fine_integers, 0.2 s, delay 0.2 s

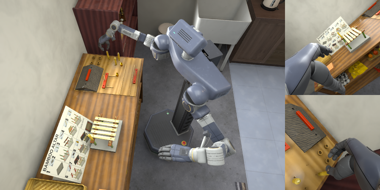R 380 -648 183, 0 1 -100, 98 -22 0, 22, tips 15 28 124, 24 65 126, 6 65 125, -10 40 66, -22 39 60. L 313 408 396, 19 -15 -97, -77 60 -24, 96, tips 15 12 123, 21 -106 124, 4 -106 125, -13 -107 122, -28 -104 102. Base. Camera 550 594 1374, -20 -49 -85, -92 38 0
38048,-64790,18342,-24489,-19578,-14,2191,1510,2821,12394,2375,6511,12559,615,6513,12510,-978,4006,6609,-2157,3877,5953,31257,40789,39570,-13261,27118,-3303,9600,1506,1199,12309,2109,-10567,12423,401,-10620,12530,-1253,-10690,12154,-2814,-10437,10222,0,0,0

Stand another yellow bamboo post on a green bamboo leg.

36217,-69157,14105,-24804,-19209,-30,2184,1527,2830,12396,2414,6488,12487,612,6467,12515,-984,4009,6572,-2122,3853,5895,31261,40770,39547,-13265,27117,-3309,9600,1506,1199,12309,2109,-10567,12423,401,-10620,12530,-1253,-10690,12154,-2814,-10437,10222,-1,-1,0
